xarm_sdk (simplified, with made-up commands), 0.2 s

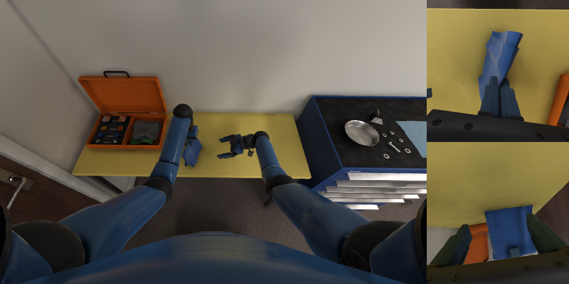R 585 -43 65, 10 82 -56, -99 12 0, 91. L 582 121 128, 0 0 -100, 19 98 0, 6. Base. Head 0 57. Camera 100 0 887, 54 0 -84, 0 -100 0
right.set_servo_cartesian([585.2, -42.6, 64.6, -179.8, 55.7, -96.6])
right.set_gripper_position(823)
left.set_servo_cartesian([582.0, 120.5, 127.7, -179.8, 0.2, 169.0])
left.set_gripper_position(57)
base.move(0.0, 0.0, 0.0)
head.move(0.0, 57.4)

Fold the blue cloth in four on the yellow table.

right.set_servo_cartesian([585.0, -42.8, 64.5, -179.8, 55.7, -96.6])
left.set_servo_cartesian([589.1, 122.2, 136.5, -180.3, 0.0, 162.5])
left.set_gripper_position(46)
base.move(-0.1, 0.0, 0.0)
